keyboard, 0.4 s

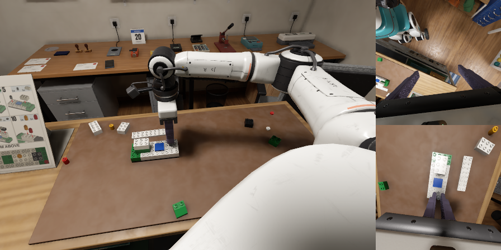R -60 439 410, 0 100 0, -14 0 99, 14. L -454 97 -147, 0 100 0, -73 0 -68, 128. Base. Head -43 43. Camera 1372, 0 68 73, 100 0 0

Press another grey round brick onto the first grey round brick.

R> d1 r2 s1 z14
